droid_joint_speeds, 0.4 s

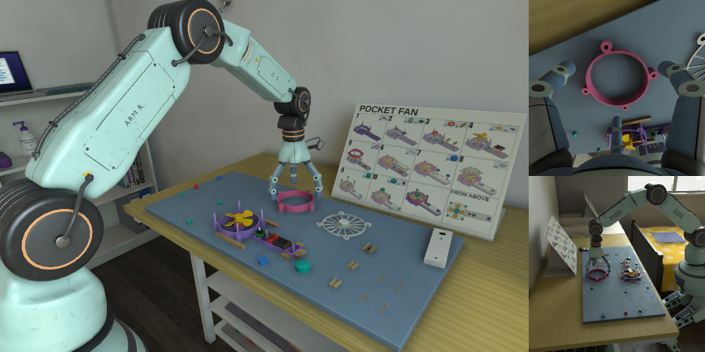R joints -2 33 80 0 56 142, 559 23 60, 0 0 -100, -76 -65 0, 126, tips 0 -71 146, 61 35 147, -62 36 146. Torso joints 147. Base. Camera -111 -498 441, 67 64 -37, 67 -74 -6

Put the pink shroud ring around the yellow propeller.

[0.01, 0.06, 0.05, 0.00, -0.10, -0.01, 0.11, 0.000, 0.000, 0.000, 0.000, 0.000, 0.000, 0.000, 0.000, 0.000, 0.000, 0.000, 0.000, 0.000]
